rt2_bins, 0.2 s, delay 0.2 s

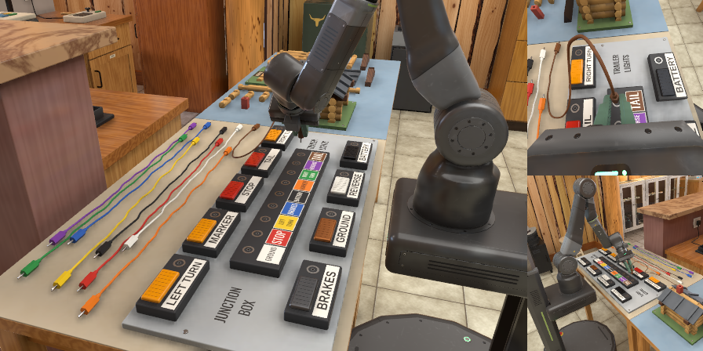R 409 -168 101, 0 -64 -77, -100 0 1, 13. Base. Camera 181 868 532, 26 -85 -46, -95 -30 0

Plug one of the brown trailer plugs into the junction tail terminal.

0 128 128 124 128 128 128 255 128 128 128
